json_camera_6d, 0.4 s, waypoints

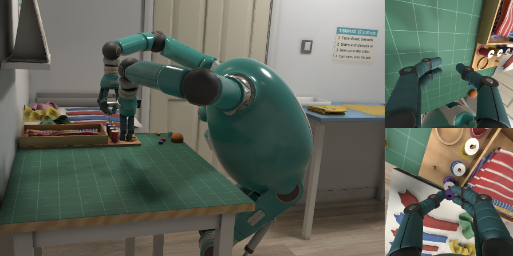R -326 -70 1623, -6 97 22, -65 13 -75, 10, tips 0 -15 145, 12 11 146, -12 14 146. L -226 15 1341, -19 80 57, -27 -60 75, 26, tips 0 22 145, 12 -21 146, -12 -21 146. Base. Camera 412, 6 -97 -22
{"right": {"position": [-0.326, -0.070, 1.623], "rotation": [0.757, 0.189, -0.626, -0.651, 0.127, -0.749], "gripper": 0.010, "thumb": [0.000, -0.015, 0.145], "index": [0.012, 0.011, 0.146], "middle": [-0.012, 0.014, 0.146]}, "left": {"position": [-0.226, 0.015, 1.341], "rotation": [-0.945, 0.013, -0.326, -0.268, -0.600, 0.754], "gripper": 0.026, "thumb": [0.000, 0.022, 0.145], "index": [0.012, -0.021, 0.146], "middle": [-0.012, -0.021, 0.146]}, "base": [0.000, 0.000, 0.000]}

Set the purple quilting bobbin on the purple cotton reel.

{"right": {"position": [-0.326, -0.059, 1.625], "rotation": [0.756, 0.188, -0.627, -0.651, 0.127, -0.748], "gripper": 0.000, "thumb": [0.000, -0.007, 0.142], "index": [0.012, 0.006, 0.144], "middle": [-0.012, 0.006, 0.144]}, "left": {"position": [-0.226, 0.015, 1.341], "rotation": [-0.945, 0.013, -0.326, -0.268, -0.599, 0.754], "gripper": 0.026, "thumb": [0.000, 0.022, 0.145], "index": [0.012, -0.021, 0.146], "middle": [-0.012, -0.020, 0.146]}, "base": [0.000, 0.000, 0.000]}
